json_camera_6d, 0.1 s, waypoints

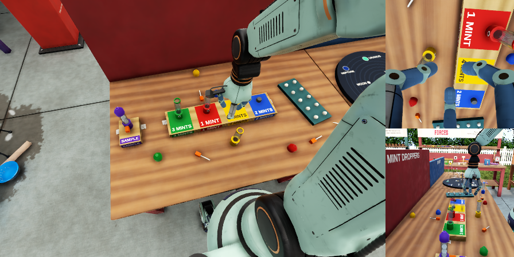R 135 -69 608, 1 47 88, 23 -86 46, 41, tips 0 -28 147, 25 14 146, -24 15 146. Base. Head -14 62. Camera 685, 0 -47 -88
{"arm": {"position": [0.135, -0.069, 0.608], "rotation": [-0.974, -0.198, 0.111, 0.227, -0.861, 0.456], "gripper": 0.041, "thumb": [0.000, -0.028, 0.147], "index": [0.025, 0.014, 0.146], "middle": [-0.024, 0.015, 0.146]}, "base": [0.000, 0.000, 0.000], "head": [-0.245, 1.083]}

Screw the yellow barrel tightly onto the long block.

{"arm": {"position": [0.153, -0.043, 0.605], "rotation": [-0.984, 0.158, -0.078, -0.176, -0.870, 0.461], "gripper": 0.042, "thumb": [0.000, -0.028, 0.147], "index": [0.025, 0.014, 0.147], "middle": [-0.024, 0.015, 0.146]}, "base": [0.000, -0.001, 0.001], "head": [-0.242, 1.083]}
